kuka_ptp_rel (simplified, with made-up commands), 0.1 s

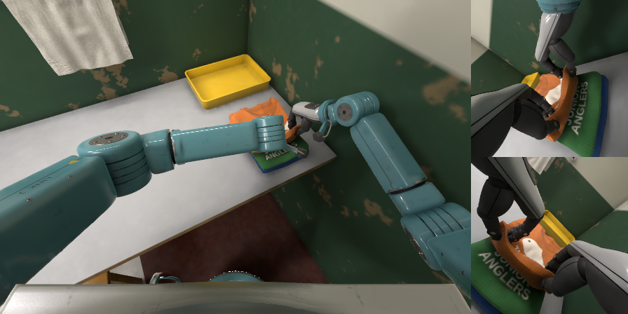R joints 36 26 -25 88 41 -63 -9, 577 -193 88, 9 5 -99, 85 51 10, 4, tips 16 37 124, 21 55 125, 4 57 124. L joints 66 -3 -85 75 19 -76 73, 521 -90 87, 9 5 -100, -98 16 -8, 4, tips 16 -38 124, 21 -57 125, 4 -57 125. Torso joints 330. Base. Head 0 56. Camera 131 0 594, 56 0 -83, 0 -100 0

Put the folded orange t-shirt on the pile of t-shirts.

R: PTP_REL {A1 -0.43, A2 0.18, A3 0.04, A4 0.46, A5 -0.07, A6 0.08, A7 0.15}
R: GRIP(0.0)
L: PTP_REL {A1 -0.20, A2 -0.12, A3 -0.12, A4 0.17, A5 -0.24, A6 -0.21, A7 0.25}
L: GRIP(0.0)
